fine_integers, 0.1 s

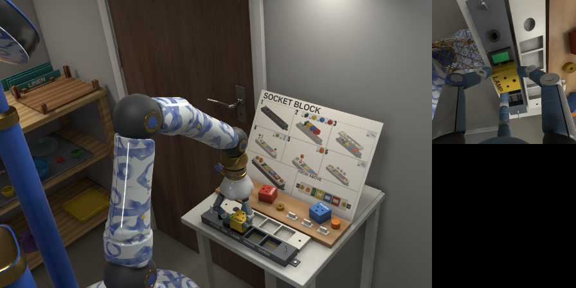R 423 131 69, 0 2 -100, 86 -50 -1, 49, tips 0 -32 146, 29 16 146, -28 17 146. Base. Camera -102 -731 934, 41 75 -52, 84 -53 -10
42283,13064,6932,-27073,-15532,-97,4888,0,-3219,14634,2869,1607,14642,-2764,1662,14573,0,0,0

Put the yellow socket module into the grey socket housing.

42178,13062,6275,-27136,-15424,-71,3400,0,-2056,14279,1621,664,14213,-1600,901,14149,14,20,1
